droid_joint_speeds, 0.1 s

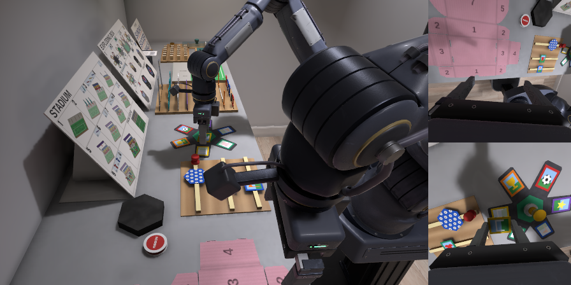R joints 7 34 23 100 -38 60 47, 464 -159 66, 0 0 -100, -17 -99 0, 49. L joints 20 5 0 84 -5 89 -21, 383 371 254, 0 -26 -96, 0 -96 26, 110. Torso joints 442. Base. Camera 491 612 567, -6 -82 -57, -100 7 1

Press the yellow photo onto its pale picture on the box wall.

[0.05, 0.23, -0.10, 0.00, -0.10, -0.20, -0.09, 0.58, 0.00, 0.00, 0.00, 0.00, 0.00, 0.00, 0.00, 0.00, 0.000, 0.000, 0.000, 0.00]
